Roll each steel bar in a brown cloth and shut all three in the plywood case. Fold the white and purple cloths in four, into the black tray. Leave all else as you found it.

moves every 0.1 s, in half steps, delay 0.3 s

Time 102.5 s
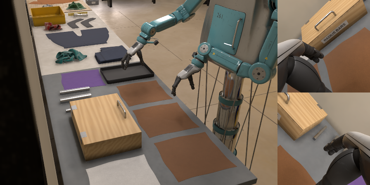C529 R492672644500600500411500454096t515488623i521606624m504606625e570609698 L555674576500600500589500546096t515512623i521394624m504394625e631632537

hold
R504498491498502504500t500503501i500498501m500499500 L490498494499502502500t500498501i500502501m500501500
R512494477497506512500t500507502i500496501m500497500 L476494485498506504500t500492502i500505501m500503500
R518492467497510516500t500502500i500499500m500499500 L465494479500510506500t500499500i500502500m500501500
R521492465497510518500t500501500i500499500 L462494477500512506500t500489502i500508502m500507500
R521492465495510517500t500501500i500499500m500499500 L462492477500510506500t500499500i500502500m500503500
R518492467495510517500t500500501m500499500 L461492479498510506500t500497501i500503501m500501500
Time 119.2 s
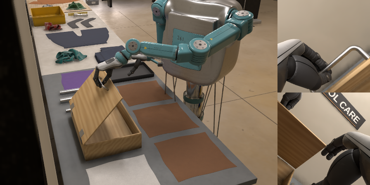C529 R480661608434571475434429475070t515504624i521589625m504590625e540669695 L457651546476597491591526533000t515455622i521446624m504448623e563615552

R453444467497502507500e443502446 Li500512495
R458452471499502508500e460500451
R460458472498500510500
R461468475496500509500
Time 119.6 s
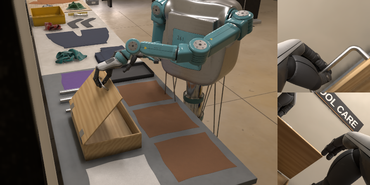C529 R472651602430567473438425477070t515504624i521589625m504590625e523671685 L457651546476597491591526533000t515455622i520446625m504448623e564615552

R462474477496500509500
R465482481496500509500
R467490486496500509500
R468502489
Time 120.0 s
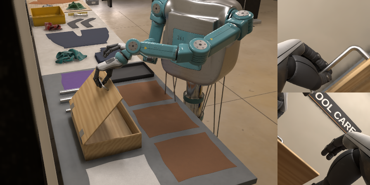C529 R464643597427562473442422478070t515504624i521589625m504590625e518670678 L457651546476597491591526533000t515455622i521446625m504448623e564615552

R468512489
R470520488
R472524490
R477522493e501502498
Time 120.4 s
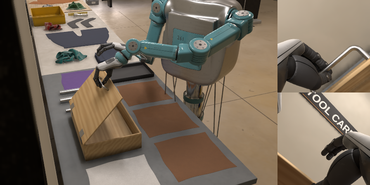C529 R455641593423558472446418480070t515504624i521589625m504590625e513669675 L457651546476597491591526533000t515455622i521446625m504448623e564615552

R483516495
R488510497
R490502498
R493498497
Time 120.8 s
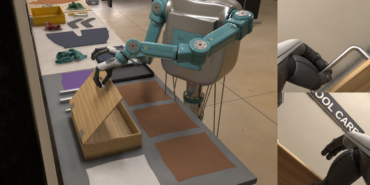C529 R449646590423558472446418480070t515504624i521589625m504590625e512669675 L457651546476597491591526533000t515455622i521446625m504448623e564615552

R494494498
R498490499
R500488500
R500492500
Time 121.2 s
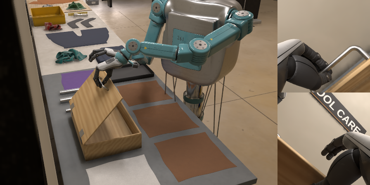C529 R447647590423558472446418480070t515504624i521589625m504590625e511668674 L457651546476597491591526533000t515455622i521446625m504448623e563615552

hold
hold
hold
hold
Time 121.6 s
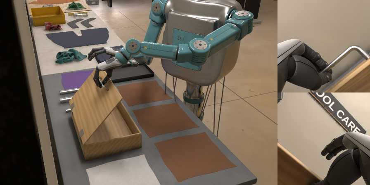C529 R446645589423558472446418480070t515504624i521589625m504590625e510668673 L457651546476597491591526533000t515455622i521446625m504448623e563615552

hold
R504498502
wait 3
L502498501t501494498i499506498m500501500
Lt500499500i500501500m500501500
Lt500501500i500499500m500499500
R500500500 Lt500501500i500499500m500498500
Lt500501499i500498499m500497499
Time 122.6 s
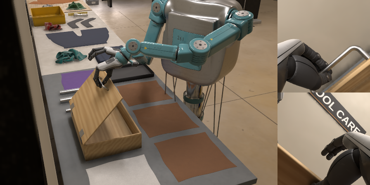C529 R447645589423558472446418480070t515504624i521589625m504590625e511668674 L457651546476597491591526533000t515456622i521445625m504448624e564615552

Lt500501500i500498500m500497500
Lt500501499i500498500
hold
Lt501505500i500496500m500496500
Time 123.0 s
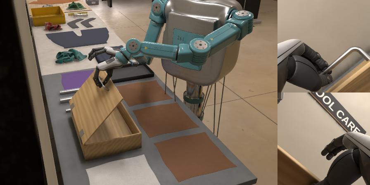C529 R447645589423558472446418480071t515504624i521589625m504590625e511668674 L457651546476597491591526533000t515459623i521444625m504445623e564615552

Rt500501500 Lt501508501i500496500m500495501
Lt500509501i500496500m500495501
Rt500502500 Lt500505501m500497501
Rt500503500 Lt500505501i500496501m500495501
Lt500503501
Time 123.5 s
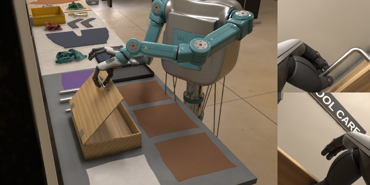C529 R447645589423558472446418480072t515503624i521589625m504590625e511668674 L457650546476597491591526533011t516465623i521439625m504440624e564615551

Rt500504500 Lt500505500i500494500m500494500
Lt500504500m500496500
hold
Rt500504500
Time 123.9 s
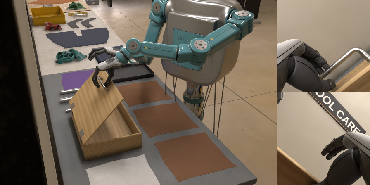C529 R447645589423558472446418480072t515503624i521589625m504590625e511668674 L457650546476597491591526533020t515471624i521436626m504436625e564615551

L502496501t500503501
L502486501e500488494
Rt500505501 L504474502t500504501m500499500e503476488
L506464502t500502500e504468484
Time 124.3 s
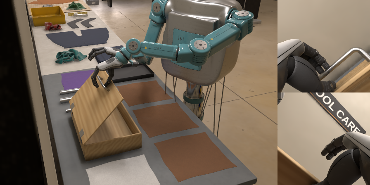C529 R447645589423558472446418480071t515503624i521589625m504590625e511668674 L457650546476597491591526533026t515473624i521431625m504432625e564615551

L509464504i500499500e506464481
L511468505t500499500e508464482
L514476502t500501500i500498500m500499500e508470482
L516484503
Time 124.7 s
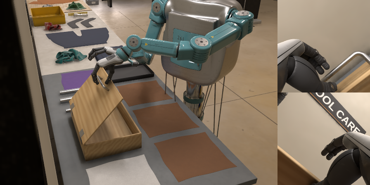C529 R447645589423557472446418480070t515505625i521589625m504590625e511668674 L458645547476597491591526533030t515477625i521431625m504431625e565609548

Rt500502500 L525492502i500498500m500498500
L532494501t500501500
L540496497t500502500i500498500m500498500
R498498499 L549494497
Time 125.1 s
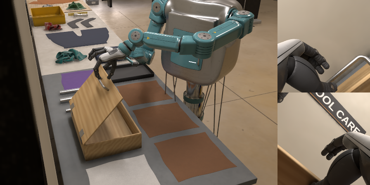C529 R447645590423558472446418480069t515505625i521589625m504590625e511668674 L461640547476597491591526533032t515477625i522430625m504430625e566605545

R494494498t500502500 L559494494t500502500i500498500m500498500
R491490496 L564496492
R489488495t500502500 L570498493t500502500i500498500m500498500
R484486496 L577498491
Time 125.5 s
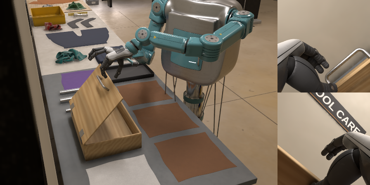C529 R447645589423558472446418480070t515505625i521589625m504590625e511668674 L469639547475596491591526533036t515479624i522428625m504428625e574606539

R481482494501500498500 L584498490t500503500i500498500m500498500e570500462
R479480493 L589498490m500498500e578496463
R476478490 L596500488t500502500i499498500m500498500
R472478490501500498500 L600500488m500498500
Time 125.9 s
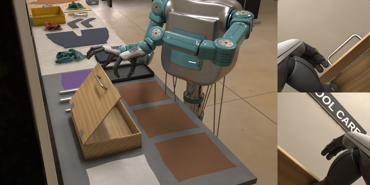C529 R444642589423558472446418480070t515504625i521589625m504590625e509667672 L484638546475596491591527533040t515480624i522425625m504426625e586608530

R468476489 L580500490i500499500
R466476488501500498500 L539500495
R462478486t500502499
R460480487501500498500 L497502501
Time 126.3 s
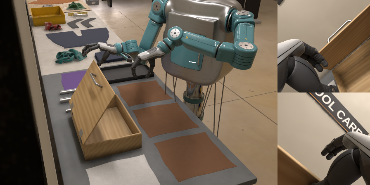C529 R439638587424559472445419480070t515504625i521589625m504590625e504665668 L505638543475596491591527533044t515482624i521424625m504424625e604608523

R458480487501500498500
R459480485501500498500t500502500e467478480
R459480485e467476482
R457484484499500497500t500502501
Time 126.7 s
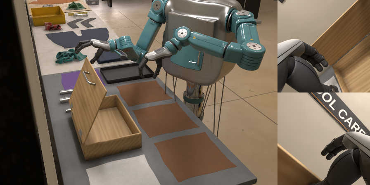C529 R430633584425560473443420479070t515505624i521589625m504590625e497661662 L509638543476597491591526533045t515483624i521423625m504423625e609608522

R457486484
R459488485501500498500t500501501
R460492486
R462494488501500498500
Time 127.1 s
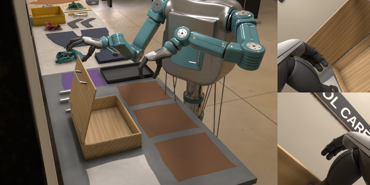C529 R421629580426562473442421479069t515505624i521589625m504590625e491656657 L509638543476597491591526533045t515483624i521423625m504423625e609608522

R464496487
R466496488501500498500t500499500
R470498489
R475498492501500498500
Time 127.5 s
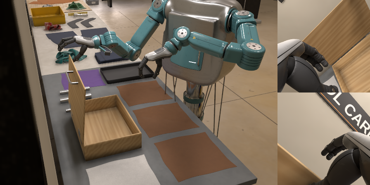C529 R414628577427563473441422479069t515506625i521589625m504590625e488653655 L509638543476597491591526533045t515483624i521423625m504423625e609608522

R479500493
R483500493
R487500495
R493500497
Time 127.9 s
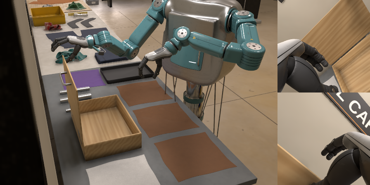C529 R407627575428564474440423478070t515505625i521589625m504590625e485649652 L509638543476597491591526533045t515483624i521423625m504423625e609608522

R496500498
hold
hold
hold
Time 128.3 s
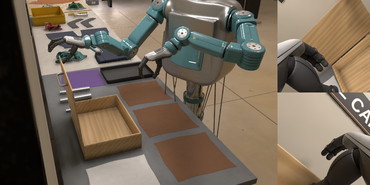C529 R404627574428564474440423478070t515505625i521589625m504590625e484648650 L509638543476597491591526533045t515483624i521423625m504423625e609608522

hold
R516500513505494498500
R534502527508488497500
R539504536510484498500
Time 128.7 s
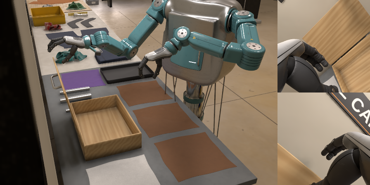C529 R404627574428564474440423478070t515505625i521589625m504590625e484648650 L509638543476597491591526533045t515483624i521423625m504423625e609608522

R534506538510484498500e490510561
R528508538510484496500
R521510537512484496500i500499500m500499500
R513514540517478496500t500502500i500497500
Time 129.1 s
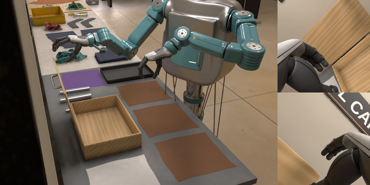C529 R410628579430566472441425470070t515505625i521589625m504590625e484651658 L509638543476597491591526533045t515483624i521423625m504423625e609608522

R505518545519472495500t500500499i500499500m500498500
R499526554522468494500t500502500i500498500
R497534559523466492500t500507500i500494500m500496500
R493540564523466492500t500501500i500499500m500499500
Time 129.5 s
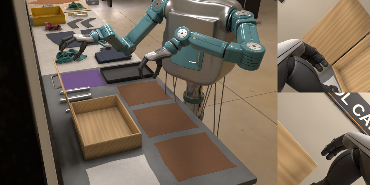C529 R415631588437571469445431453068t515506625i521587625m504589625e479649677 L510638543476597491591526533045t515483624i521423625m504423625e609608522

R492544566523466492500
R489548567523466492500t500498500i500502500m499500500
R488552564520466493500t500501500m500499500
R488554560520466493500t500501500i500499500
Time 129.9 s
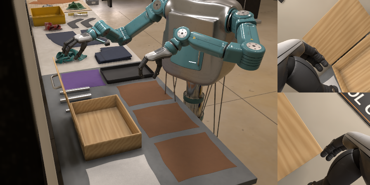C529 R415637599447578468455441432061t515510625i521584625m504586625e475641694 L509638543476597491591526533045t515483624i521423625m504423625e609608522

R488554554523468492500t500502500m500498500
R486552544523470492500t500504500i500497500
R488550534523470492500t500501500i500499500
R490550524520470493500
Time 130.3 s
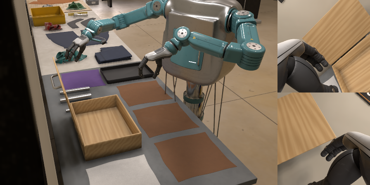C529 R413648612458585469473455415063t515508624i521586625m504586625e472623712 L509638543476597491591526533045t515483624i521423625m504423625e609608522

R493550517515474495500m500499500
R495550513515476495500
R495550513515478495500t500501500i500499500
R494552510515478495500
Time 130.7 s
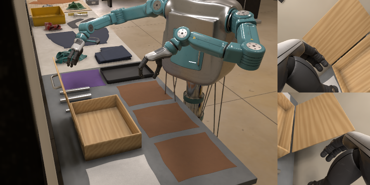C529 R410661621469592476493472404059t515510624i521584625m504584625e470620711 L509638543476597491591526533045t515483624i521423625m504423625e609608522

R494554510514478497500
R494554510516478498500m500499500
R494556508517480496500
R493556506517480496500
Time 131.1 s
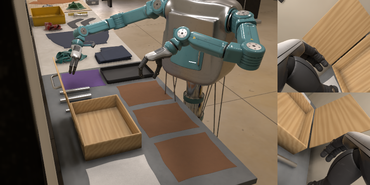C529 R409672624476595481508482402058t515510624i521583625m504584625e468626703 L509638543476597491591526533045t515483624i521423625m504423625e609608522

R494556504515478495500
R493556501514478497500i500499500
R496554500514480497500
R498534499512488498500
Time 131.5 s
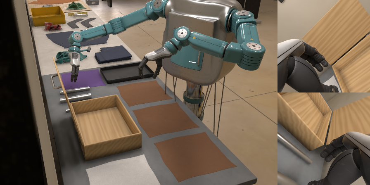C529 R408684626481597488524493403058t515511624i521583625m504583625e466629691 L509638543476597491591526533045t515483624i521423625m504423625e609608522

R498510499504496500500
hold
hold
R500500500
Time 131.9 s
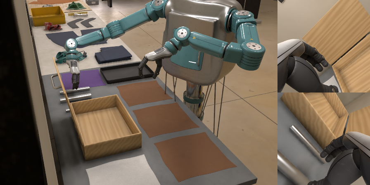C529 R408693626484598493535500406057t515511624i521582625m504583625e465630681 L509638543476597491591526533045t515483624i521423625m504423625e609608522

R500506500 L501504498e499514502
R500518500e503528497 L500518500e496552505
R500536500e505552493 L500536500e492588510
R501552498e506562492 L498550499e491602511
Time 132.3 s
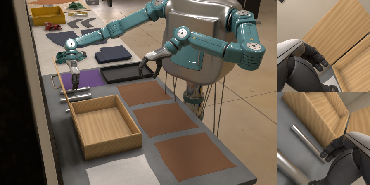C529 R408693626484598494535500406057t515511624i521582625m504583625e465630681 L509638543476597491591526533045t515483624i521423625m504423625e609608522

R498552499e504560491 L498554499e490598513
R500546500e504556495 L500546500e491584511
R500538500e503552499 L500540500e490576509
R500536500e502552501 L500536500e487574510
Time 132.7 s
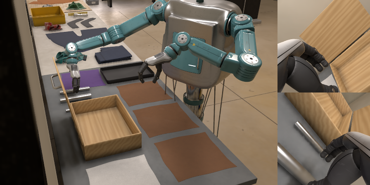C529 R408701626484598494535500406057t515511624i521582625m504583625e466642679 L509646543476597491591526533045t515483624i521423625m504423625e607628525

R500526500e502552505 L500526500e483572510
Re502534505 Le483552510
hold
L501498503
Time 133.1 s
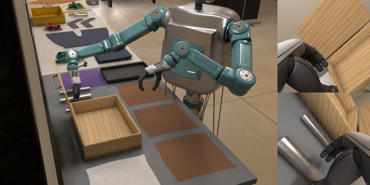C529 R408709626484598494535500406057t515511624i521582625m504583625e467650679 L509654543476597491591526533045t515483624i521423625m504423625e606641526

hold
hold
Rm500499500
R500510500t500502500i500498500
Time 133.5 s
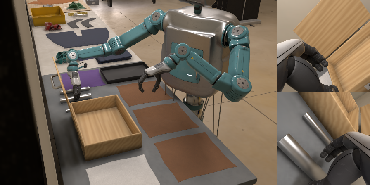C529 R408710626484598494535500406057t515511624i521582625m504583625e467654680 L510655543476597491591526533045t515483624i521423625m504423625e604647528

R500516500t500508500i500495500m500497500
R500518500t500501500i500499500m500499500
R500516500t500509499i500494499m500496499
R499514502t500501500i500498500m500498500
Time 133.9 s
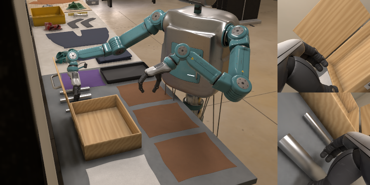C529 R408711626484598494535500406055t515512624i521581625m504582625e467655679 L510655543476597491591526533045t515483624i521423625m504423625e604647528

R499510502t500505500i500496500m500498500
R500504500t500498500i500501500m500498500
Ri500501500
Rt500502500i500498500m500498500
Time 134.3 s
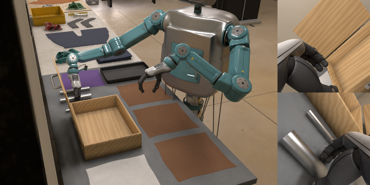C529 R408714626484598494535500406045t515518624i521576625m504579625e467655678 L510655543476597491591526533045t515483624i521423625m504423625e604647528

Ri500496500m500495500
Rt500504500i500498500m500499500
Rt501514498i500492499m500495499
Rt500502500i500499500m500499500
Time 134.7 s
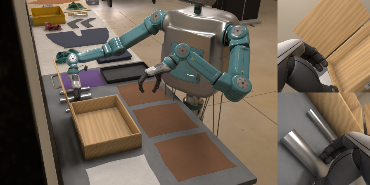C529 R408715626484598494535500406041t515519624i521575625m504576625e467655678 L510655543476597491591526533045t515483624i521423625m504423625e604647528

Rt500509498i500494499m500496499
Rt499497501i500500501m500499501
Ri500498501m500496501
Rt500499501i500502501m500501501
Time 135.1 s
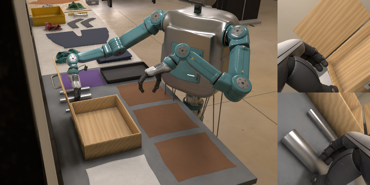C529 R407715626484598494535500406033t516524624i521571625m504573625e467655678 L509655543476597491591526533045t515483624i521423625m504423625e604647528

Rt501508498i500496499m500498499
Rt501517496i500491497m500496498
Rt502526492i500485495m500491497
R501500498t504535487i499479493m500489497
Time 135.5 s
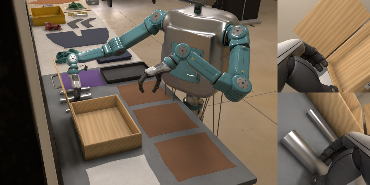C529 R408715626484598494535500406031t515524625i521569625m504571625e467655678 L510655543476597491591526533045t515483624i521423625m504423625e604647528

hold
Rt504534486i499479493
Rm501491497
hold
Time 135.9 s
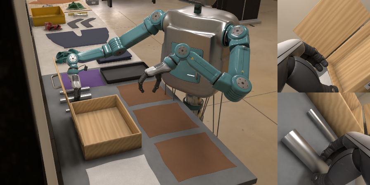C529 R408715626484598494535500406024t515528624i521566625m504567624e467655678 L510655543476597491591526533045t515483624i521423625m504423625e604647528

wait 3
R501490498 L515508495501498498500i500501500m500501500
R503480499 L530514491502498496500t501499500i499500500m500501500
R502470501 L537516489502498494500i500501500
R500462500 L539516490502496494500i500500501
R502458501 L538516492i500501500m500501500
